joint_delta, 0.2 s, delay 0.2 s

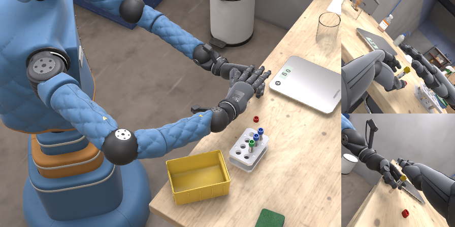R joints 99 63 -109 90 -12 17 94, 636 -281 41, 40 35 -85, 58 62 53, 27, tips 59 103 74, 33 143 97, 6 150 106, -22 144 97. L joints 68 -15 -73 37 42 4 98, 653 -265 40, 2 -99 -11, -100 -2 0, 36, tips 17 -20 124, 26 -73 125, 6 -73 124, -13 -40 66. Torso joints 308. Camera 314 -1375 1409, 5 62 -78, 98 -17 -7

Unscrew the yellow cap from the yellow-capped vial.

R568507408590507327566498t500500500i500501499m500501498r500500500 L480514531532487490475483t501491499i499505499m500504499r500500499
